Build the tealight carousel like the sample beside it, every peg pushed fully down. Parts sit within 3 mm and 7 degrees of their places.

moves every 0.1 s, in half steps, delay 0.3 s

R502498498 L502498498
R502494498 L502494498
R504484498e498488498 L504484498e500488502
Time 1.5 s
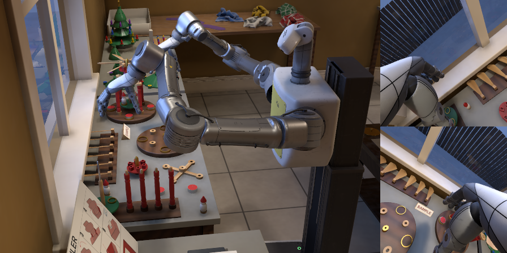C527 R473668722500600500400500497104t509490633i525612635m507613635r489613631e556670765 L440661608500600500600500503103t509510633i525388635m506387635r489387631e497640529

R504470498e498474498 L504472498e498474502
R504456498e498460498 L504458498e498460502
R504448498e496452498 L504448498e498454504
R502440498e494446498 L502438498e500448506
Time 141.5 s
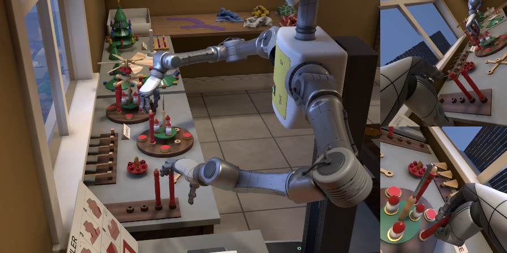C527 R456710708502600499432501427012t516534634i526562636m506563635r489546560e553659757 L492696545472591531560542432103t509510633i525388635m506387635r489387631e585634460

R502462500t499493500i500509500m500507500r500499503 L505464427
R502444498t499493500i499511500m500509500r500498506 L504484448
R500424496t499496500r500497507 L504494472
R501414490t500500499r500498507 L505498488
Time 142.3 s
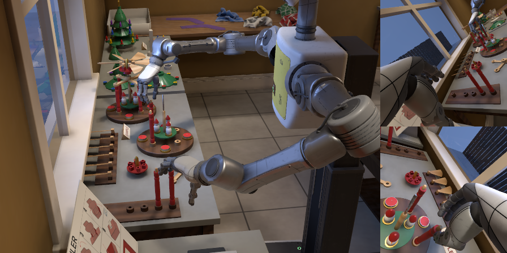C527 R456693706501600500432501427030t515527634i525574636m506573635r489543569e552651760 L493682524472591532560542432103t509510633i525388635m506387635r489387631e590603462

R512488385498490500500r500500501
R514492385498490500500
R514494385500490500500
R514494385500492502500
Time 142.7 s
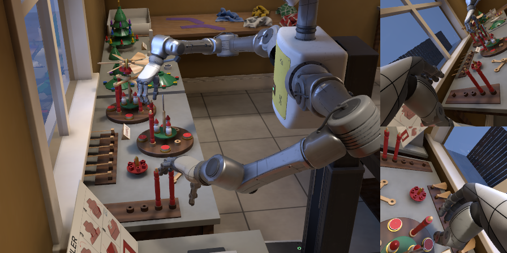C527 R459687684502600500436501423030t515527634i525574635m506574635r489543571e544652756 L493682524472591531560542432103t509510633i525388635m506387635r489387631e590603462

R514496385498490502500
R516500385498490500500
R514502387498490500500
R514500387498492502500
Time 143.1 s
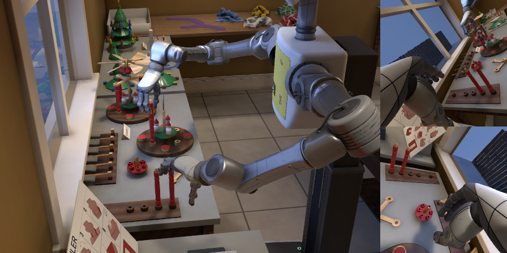C527 R461686661501600500441501419030t515527634i525574635m506574635r489543571e532657746 L493682524472591531560542432103t509510633i525388635m506387635r489387631e590603462

R514502387500492502500
R514502387500490502500
R514504387498490500500
R514506387498490500500
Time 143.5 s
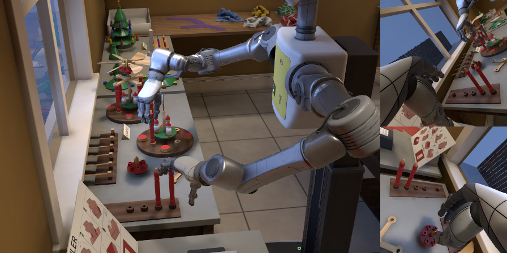C527 R464686637501600500446501416030t515527634i525574635m506574635r489543571e520663732 L493682524472591531560542432103t509510633i525388635m506387635r489387631e590603462

R514508389498490502500
R514508389498490502500
R514510389498492502500
R514514389500492502500
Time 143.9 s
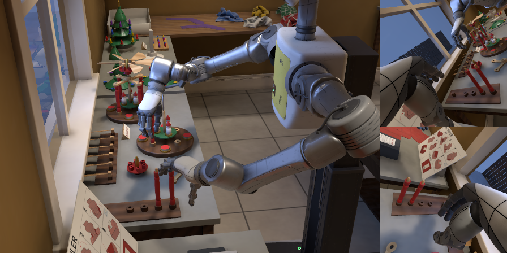C527 R466688613501600500453501412030t515527634i525574635m506574635r489543571e510666714 L493682524472591531560542432103t509510633i525388635m506387635r489387631e590603462

R513520393500492502500
R513526401498492500500
R509530427
R507530455498498502500
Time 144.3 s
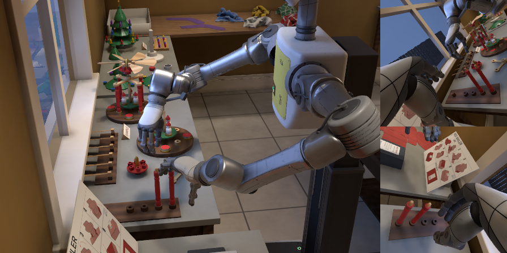C527 R469690590500600501458501409030t515527634i525574635m506574635r489543571e503668695 L493682524472591531560542432103t509510633i525388635m506387635r489387631e590603462

R505520482498498502500
hold
hold
hold
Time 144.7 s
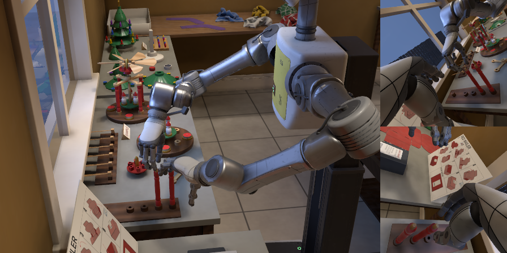C527 R470697576500600501461501408030t515527634i525574635m506574635r489543571e502670681 L493682524472591531560542432103t509510633i525388635m506387635r489387631e590603462

hold
hold
R500498504
R500498506 L508496503
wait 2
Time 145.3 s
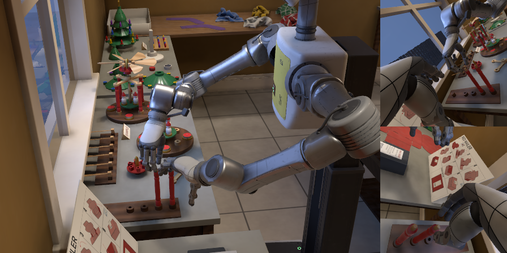C527 R471697575500600500462500408030t515527634i525574635m506574635r489543571e503671681 L493682524472591531560542432103t509510633i525388635m506387635r489387631e590603462

hold
R504516502
R504534502
R504548502
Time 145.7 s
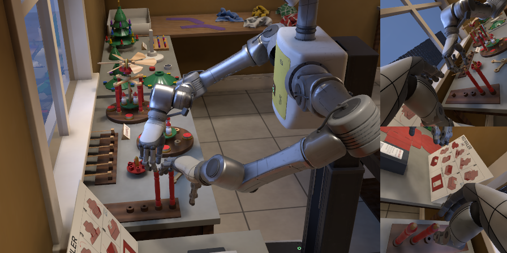C527 R470697576500600500462500408030t515527634i525574635m506574635r489543571e503671681 L493682524472591531560542432103t509510633i525388635m506387635r489387631e590602462

R502550502
R502548502
R502542502
R502532502
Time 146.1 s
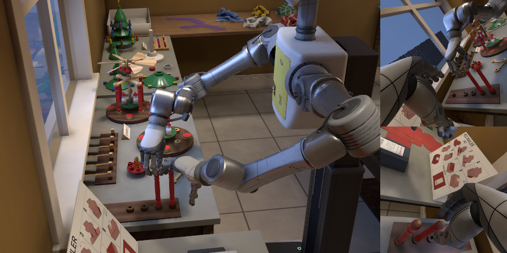C527 R471703576500600500462500408030t515527634i525574635m506574635r489543571e505674681 L493682524472591531560542432103t509510633i525388635m506387635r489387631e590602462

R502524502
R502512502
hold
hold
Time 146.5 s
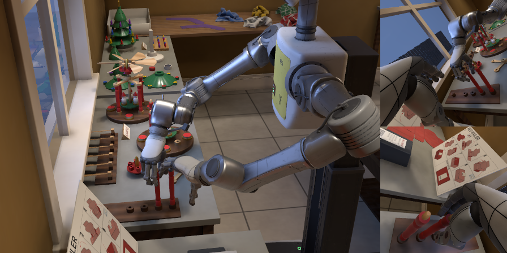C527 R471712576500600500462500408030t515527634i525574635m506574635r489543571e507678681 L493682524472591531560542432103t509510633i525388635m506387635r489387631e590602462

hold
Rt501504500i500498500m500497500
Rt501505500i500497500m500495500
Rt501505500i500497500
Rt501504500i500497500m500495500
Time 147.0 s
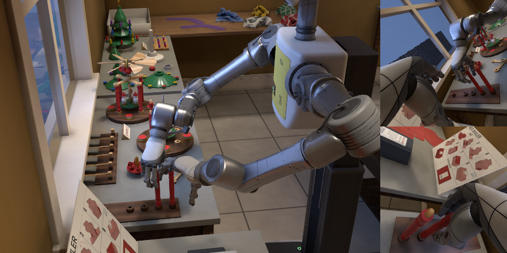C527 R471714576500600500462500408030t515528634i525574635m506574635r489543571e508679681 L493682524472591531560542432103t509510633i525388635m506387635r489387631e590602462

Rt501504500i500497500m500495500
Rt501504500i500497500m500495500
Rt501504500i500497500m500495500
Rt501504500i500497500m500495500
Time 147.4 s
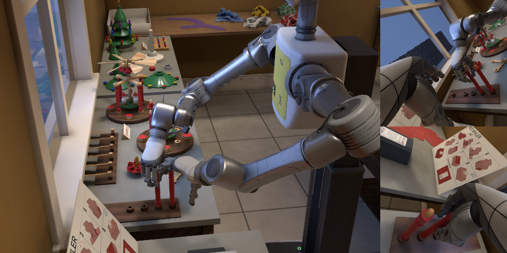C527 R471714576500600500462500408019t516534634i525570635m506567635r489543571e508679681 L493682524472591531560542432103t509510633i525388635m506387635r489387631e590602462

Rt500499500i500496501m501500500
Ri500499500m500501499
Rt501506498m500497498r500500499
Rt501512497i500499499m500494498r500500497
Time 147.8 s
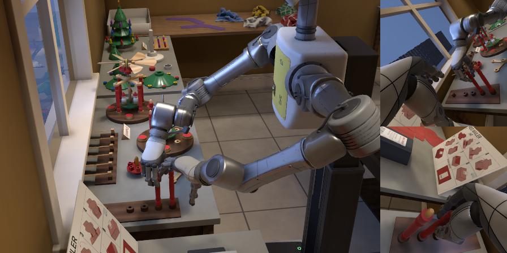C527 R471714576500600500462500408012t516536635i525567635m506563636r489543571e508679681 L493682524472591531560542432103t509510633i525388635m506387635r489387631e590602462

Rt501508498i500499499m500496499
Rt501507498i499497499m500496499r500500497
R502494502t500507498i499496498r500500497
R502484502t500507498i499496499m500495498r500500497
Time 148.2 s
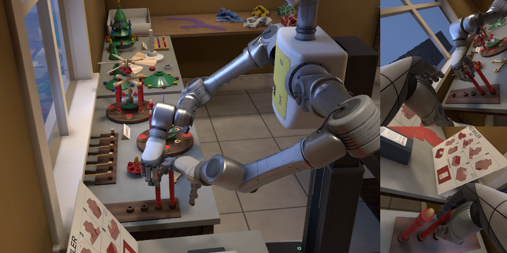C527 R471714576500600500462500408010t517538634i526567635m507562635r489543569e508679681 L493682524472591531560542432103t509510633i525388635m506387635r489387631e590602462

R502476502t500507498r500500497
R502474504t501508498r500501497
R502480504t501508498r500501497
R502488502t501508498m499495498r500501497
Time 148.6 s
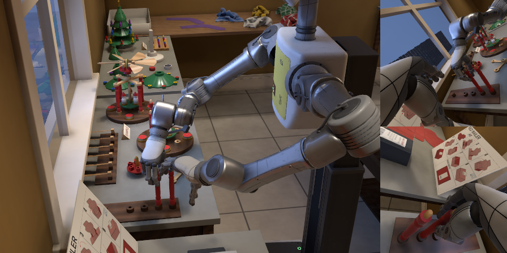C527 R471712575500600500462500408010t517538634i525567635m507562635r489543566e508679681 L493682524472591531560542432103t509510633i525388635m506387635r489387631e590602462

R500494502t501509498r500501498
Rt501509498i500496499
Rt501509497r500502499
hold
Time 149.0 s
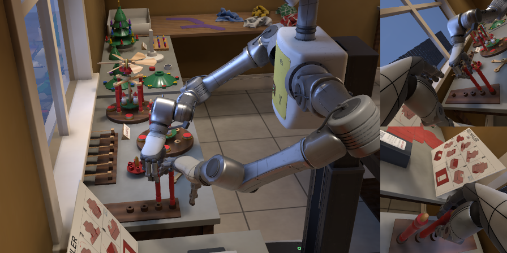C527 R471709576500600500462500408010t516538634i525567635m507562635r489544562e507677681 L493682524472591531560542432103t509510633i525388635m506387635r489387631e590602462

Rt500506498m500496498
R505494514t500506498
R508490534t500506498
R510486559t500507498
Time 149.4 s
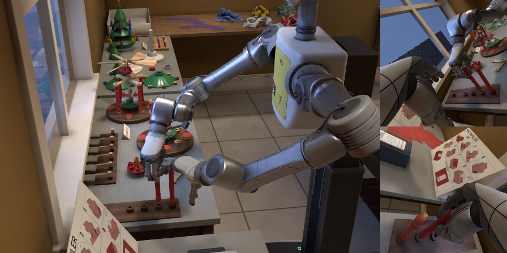C527 R471709576500600500462500408009t517539634i526567635m506562635r489546561e506677681 L493682524472591531560542432103t509510633i525388635m506387635r489387631e590602462

R514486585
R515488601
R518490609t500509498
R516488609500500498500t501510497i499495498m500495498
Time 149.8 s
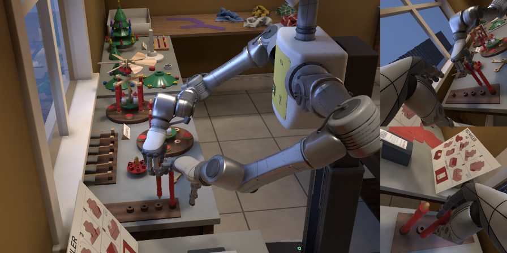C527 R472707584500600500461500408010t516538634i526567635m507561635r489546561e507677687 L493682524472591532560542432103t509510633i525388635m506387635r489387631e590602462

R518490609t501510497
R518490609t501510497
R516490609t501510497
R516490609t500510497
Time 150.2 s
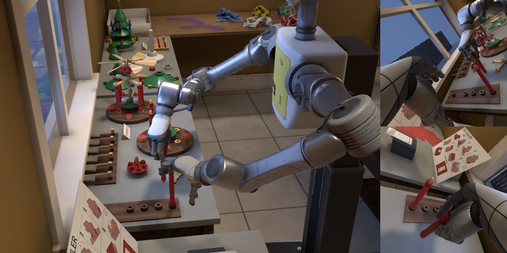C527 R474705605500600499461499408009t517538634i526567635m507561635r489546561e513676707 L493682524472591532560542432103t509510633i525388635m506387635r489387631e590602462

R516492609t500510497
R518492611t500510497
R518492611500500498500t500510497
R518494609t500510497
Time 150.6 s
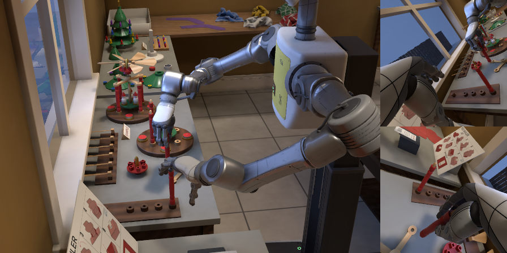C527 R477704627500600499461499408009t517539634i526567635m507561635r489546561e522672727 L493682524472591532560542432103t509510633i525388635m506387635r489387631e590602462

R516494609t500510497
R516496609t500510497
R516498609t500508497e570448561 L504498502
R515500607t500507498i499496499m500496498
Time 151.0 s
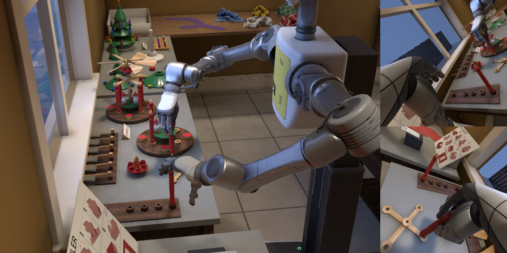C527 R481702650500600499461499408009t517539634i526567635m507561635r489546561e535664745 L493682524472591532560542432103t509510633i525388635m506387635r489387631e590602462

R515504603t500507498
R514508587500500500500t500507498
R510512563t500507498m500497499
R507512538t500507498i499497499
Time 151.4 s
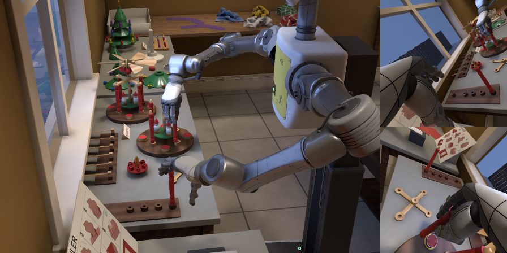C527 R483702672500600499461499408010t516538634i526567635m507561635r489546561e550652758 L493682524472591531560542432103t509510633i525388635m506387635r489387631e590603462

R503506518t500507498
hold
hold
R502500500
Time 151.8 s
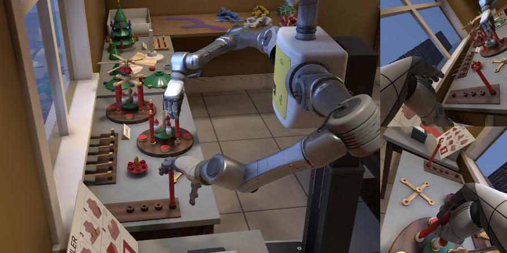C527 R485705683500600499461499408010t516538634i525567635m507561635r489546561e559645764 L494682524472591531560542432103t509510633i525388635m506387635r489387631e590603462

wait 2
Rt500508498i499496499m500496498
R502498500t500508498
R502498498t500508498
Rt500508498
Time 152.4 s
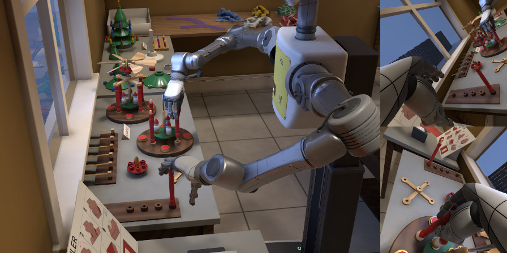C527 R485705684501600499461499408010t516538634i525567635m507561635r489546561e559645764 L493682524472591531560542432103t509510633i525388635m506387635r489387631e590603462

Rt500508497m499495498
Rt500509497i500495499
Rt500509497
Rt500509497
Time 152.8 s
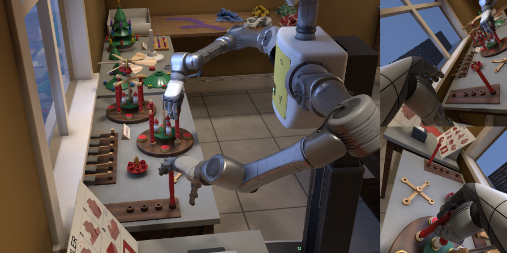C527 R485705683501600499461499408010t516538634i525567635m507561635r489546561e559645764 L493682524472591531560542432103t509510633i525388635m506387635r489387631e590603462

R504502500498500500500t500509497
R504504500t500506499i499496499m500497499
R502508502t500506499
R502510502t500506499
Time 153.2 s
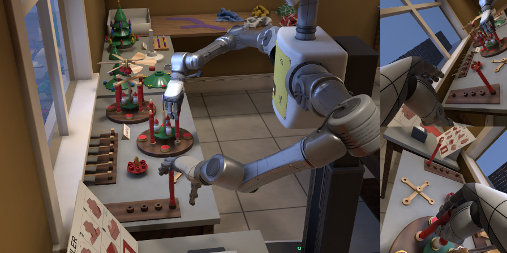C527 R485705683501600499461499408009t517538634i526567635m506561635r489546561e559645764 L493682524472591531560542432103t509510633i525388635m506387635r489387631e590603462

R502508500t500507498
Rt500507498
Rt500507498
Rt500507498
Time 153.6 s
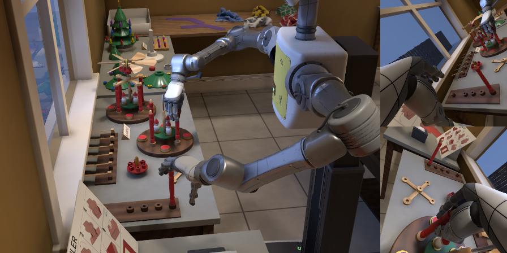C527 R485707683501600498461499408010t516538635i526567635m506561635r489546561e559646764 L493682524472591531560542432103t509510633i525388635m506387635r489387631e590603462

Rt500507498
Rt500507498
R502500502t500507498
R502506502t500507498
R500510502500500498500t500507498
R500512500t500507498
R500510500t500507498
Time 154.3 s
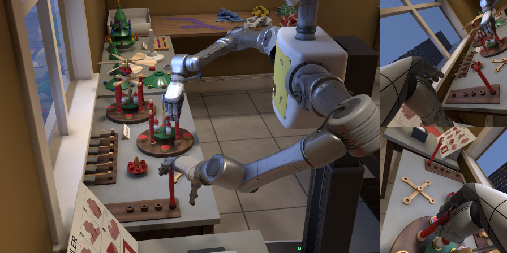C527 R485707683501600498461499408009t516538634i526567635m506561635r489546561e559646764 L493682524472591531560542432103t509510633i525388635m506387635r489387631e590603462

R502508500t500507498
Rt500507498
Rt500506498
Rt500506498
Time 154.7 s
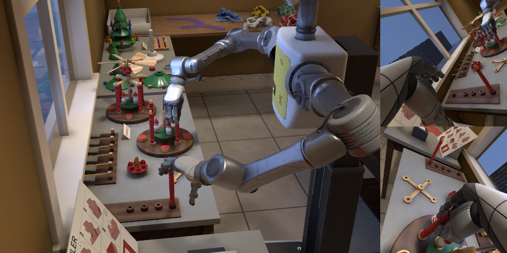C527 R485710683502600498461499408009t516538634i526567635m506561635r489546561e559648763 L493682524472591531560542432103t509510633i525388635m506387635r489387631e590603462

Rt500506498
Rt500507498
Rt500505499i499497499m500498499
Rt500502500i500499500m500499500
R502498502t500499500i500501500m500501500
hold
R502496500t500499500i500501500m500501500
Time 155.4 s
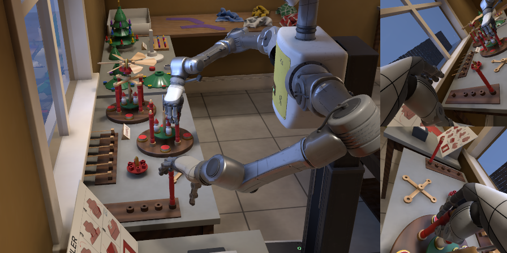C527 R485710683502600498461499408010t516537634i525567635m506561635r489546561e559648763 L493682524472591531560542432103t509510633i525388635m506387635r489387631e590603462

R502490500i500501500m500502500
R502480500t500497500i500503500m500503500
R502464500t499494500i500506500m500509500r500499503
R502448500t499492500i500507500m500510500r500498506
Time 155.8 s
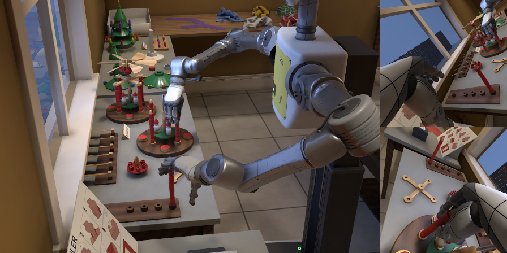C527 R485710683502600498461499408013t516536635i526568636m506562635r489546561e559648763 L493682524472591531560542432103t509510633i525388635m506387635r489387631e590603462

R502428500i500504500r500497507
R501416492500498500500i500501500r500499506
R501424458500490500500i500499500r500499504
R501444422500480498500r500500503
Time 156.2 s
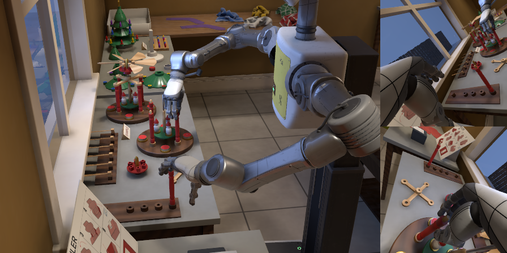C527 R485702683502600498461499408027t515529635i526575635m506571635r489545565e559644764 L493682524472591531560542432103t509510633i525388635m506387635r489387631e590603462

R497464398500472500500i500499500
R496478388500470500500
R498488386500468500500
R500492386500466500500
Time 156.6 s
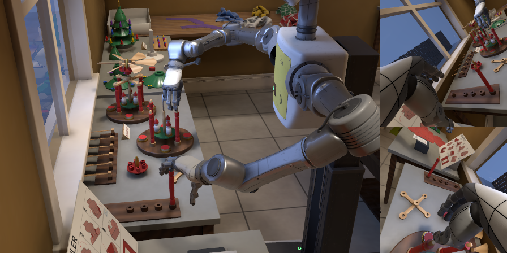C527 R485688673502600499470499405030t515527635i526574635m506573635r489543571e552640762 L494682524472591531560542432103t509510633i525388635m506387635r489387631e590603462

R500494388498466502500
R500496386498466502500
R500498388498468502500
R500500386500468500500
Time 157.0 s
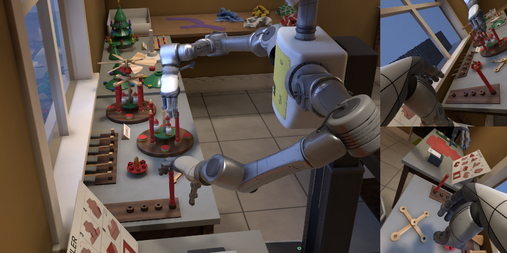C527 R484686649502600500493500400030t515527635i526574635m506573635r489544571e532648749 L493682524472591531560542432103t509510633i525388635m506387635r489387631e590603462

R498504388500468500500
R498504388498466502500
R500506388498466502500
R500508390498468502500
